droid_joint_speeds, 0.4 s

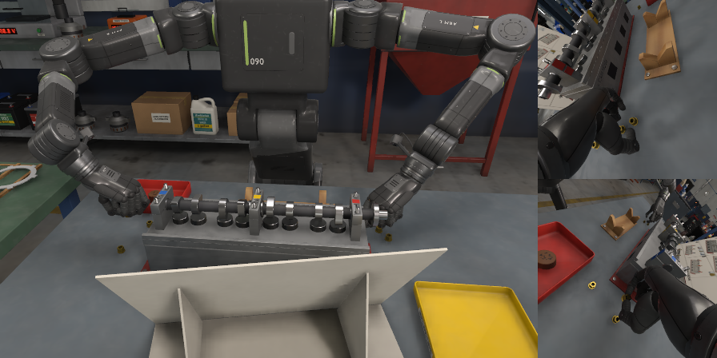R joints 71 61 -89 87 120 -65 -86, 415 -291 76, 1 -1 -100, -14 99 -1, 2, tips 18 34 106, 20 57 108, 6 44 67, -9 40 60, -21 40 54. L joints 76 78 -117 116 90 -21 -33, 315 279 19, 0 0 -100, -50 86 0, 24, tips 17 -20 106, 17 -74 108, 6 -44 74, -10 -40 66, -21 -39 59. Torso joints 342. Base. Camera 1079 128 582, -86 -13 -50, -13 99 -2

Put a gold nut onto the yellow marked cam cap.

[0.41, -0.29, 0.08, 0.00, 0.09, -0.63, -0.04, 1.00, 0.000, 0.000, 0.000, 0.000, 0.000, 0.000, 0.000, 0.000, -0.004, 0.000, 0.003, -0.004, 0.000, 0.001, -0.003, 0.00, 0.00, 0.00, 0.00, 0.00, 0.00, 0.00, 0.75, 0.000, 0.000, 0.000, 0.000, 0.000, 0.000, 0.000, 0.000, 0.000, 0.000, 0.000, 0.000, 0.000, 0.000, 0.000, -0.001, 0.000, 0.000, 0.000]
